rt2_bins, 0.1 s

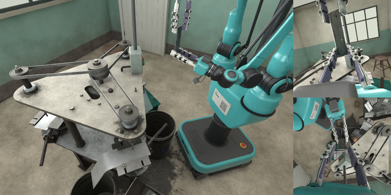R 466 -4 1208, 0 0 -100, 94 34 0, 43. L 466 -5 1093, 70 -67 25, -69 -72 0, 31. Camera 774 646 1458, -18 -71 -68, -97 24 0

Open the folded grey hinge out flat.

0 128 128 128 128 128 128 190 128 128 128 128 128 128 207
